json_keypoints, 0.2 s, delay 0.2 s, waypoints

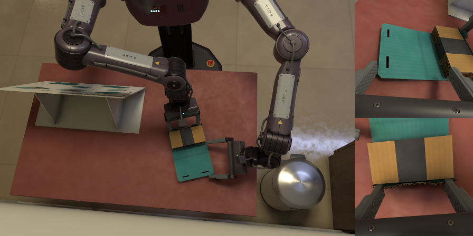R 481 35 41, 26 5 -96, 18 -98 0, 93. L 613 129 34, -8 -86 -50, -98 -1 17, 110. Base. Camera 815 75 1114, -32 -6 -95, 3 100 -7
{"right": {"points": [450.1, 29.0, 157.2, 471.3, 90.2, 41.4, 491.7, -20.7, 41.5]}, "left": {"points": [622.5, 232.5, 93.6, 549.0, 128.1, 45.2, 677.0, 129.5, 22.6]}, "base": [0.0, 0.0, 0.000]}

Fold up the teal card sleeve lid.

{"right": {"points": [453.0, 27.9, 152.1, 473.5, 86.0, 36.1, 492.5, -19.2, 35.9]}, "left": {"points": [613.5, 233.2, 122.6, 539.1, 128.9, 75.6, 666.9, 129.2, 52.2]}, "base": [0.0, -0.1, 0.000]}
